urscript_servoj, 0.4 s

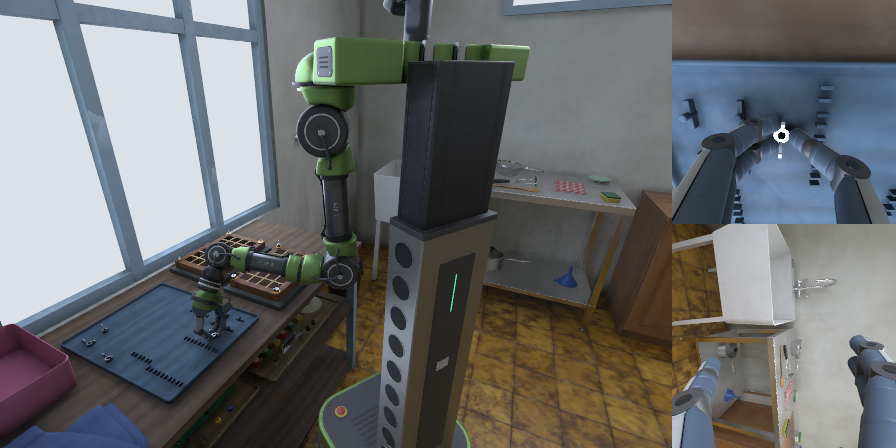R joints 48 2 131 0 -99 0, 432 -609 306, 65 -71 -28, 19 -21 96, 126, tips 0 -75 146, 12 74 147, -12 74 147. L joints 56 -12 111 -36 -81 -116, 217 534 24, -1 0 -100, -49 87 1, 8, tips 0 13 146, 12 -12 147, -12 -12 147. Torso joints 620. Base. Camera -654 619 721, 79 -46 -40, -51 -86 -1
servoj([0.8368, 0.0427, 2.2856, 0.0033, -1.7362, -0.0003]) # right
rq_move(0) # right
set_thumb([0.000, -0.075, 0.146]) # right
set_index([0.012, 0.074, 0.147]) # right
set_middle([-0.012, 0.074, 0.147]) # right
servoj([0.9694, -0.2046, 1.9425, -0.6315, -1.4195, -2.0320]) # left
rq_move(239) # left
set_thumb([0.000, 0.013, 0.146]) # left
set_index([0.012, -0.012, 0.147]) # left
set_middle([-0.012, -0.012, 0.147]) # left
set_torso([0.620])
set_base([0.000, 0.000, 0.0000])

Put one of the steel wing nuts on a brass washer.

servoj([0.9699, -0.2043, 1.9547, -0.6295, -1.4298, -2.0403]) # left
rq_move(255) # left
set_thumb([0.000, 0.006, 0.143]) # left
set_index([0.012, -0.008, 0.145]) # left
set_middle([-0.012, -0.008, 0.145]) # left
set_base([0.000, 0.000, 0.0003])
